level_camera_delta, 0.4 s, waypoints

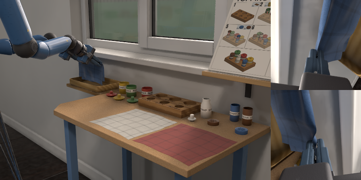R -207 297 1751, 59 59 55, 43 -81 40, 8. L -336 296 1889, 59 59 55, -43 81 -40, 2. Base. Camera 447, 0 25 97, 100 1 0

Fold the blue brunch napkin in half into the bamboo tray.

R527513525501500499499 L527513525502500498498 B500500500
